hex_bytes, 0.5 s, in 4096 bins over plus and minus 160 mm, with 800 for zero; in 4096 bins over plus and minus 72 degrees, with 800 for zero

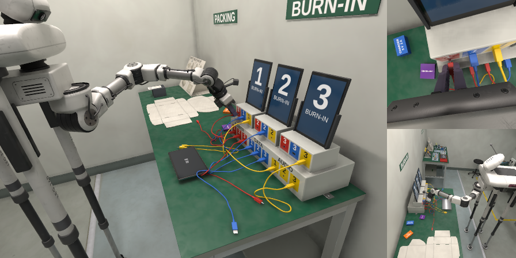R 156 408 949, 49 86 15, 29 0 -96, 11. Base. Camera 546, -4 45 89, 100 10 0

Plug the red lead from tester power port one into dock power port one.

890805855800800800FFF7FC800800
